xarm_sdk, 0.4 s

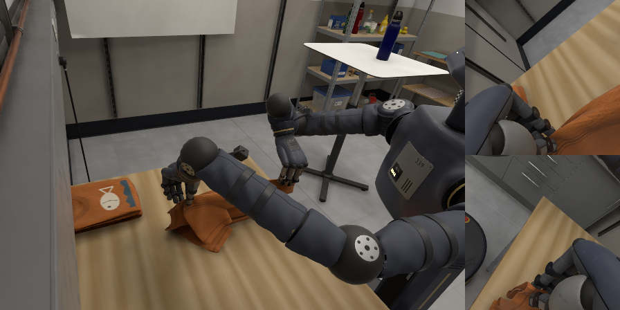R 410 -47 119, 0 0 -100, -46 89 0, 0, tips 15 37 125, 22 50 126, 4 49 127, -13 47 122, -28 49 110. L 696 87 139, 0 0 -100, -47 88 0, 0, tips 16 -36 125, 22 -51 126, 3 -51 126, -13 -47 122, -27 -49 109. Base. Camera 628 625 637, -5 -83 -55, -99 -1 11
right.set_servo_cartesian([409.6, -47.1, 118.8, 179.9, 0.0, -152.5])
right.set_gripper_position(0)
right.move_thumb(15.5, 36.8, 125.1)
right.move_index(22.0, 50.4, 125.7)
right.move_middle(3.9, 49.2, 126.6)
right.move_ring(-12.5, 46.9, 121.8)
right.move_little(-28.0, 49.2, 109.5)
left.set_servo_cartesian([696.2, 86.9, 139.4, 179.9, -0.1, -152.1])
left.set_gripper_position(2)
left.move_thumb(16.3, -35.7, 125.3)
left.move_index(21.9, -51.2, 125.9)
left.move_middle(3.4, -50.8, 125.8)
left.move_ring(-12.6, -47.2, 122.0)
left.move_little(-27.2, -49.2, 109.2)
base.move(0.0, 0.0, 0.0)

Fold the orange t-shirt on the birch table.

right.set_servo_cartesian([417.9, -63.1, 132.7, 179.9, 0.0, -152.5])
right.move_thumb(22.3, 84.6, 96.1)
right.move_index(17.2, 22.5, 110.7)
right.move_middle(5.2, 33.8, 118.0)
right.move_ring(-12.5, 47.6, 121.7)
right.move_little(-27.9, 49.2, 109.5)
left.set_servo_cartesian([706.8, 68.3, 155.6, 179.9, 0.1, -152.1])
left.set_gripper_position(0)
left.move_thumb(22.1, -84.4, 96.2)
left.move_index(18.0, -23.7, 111.4)
left.move_middle(5.3, -37.3, 117.5)
left.move_little(-27.1, -49.4, 109.1)
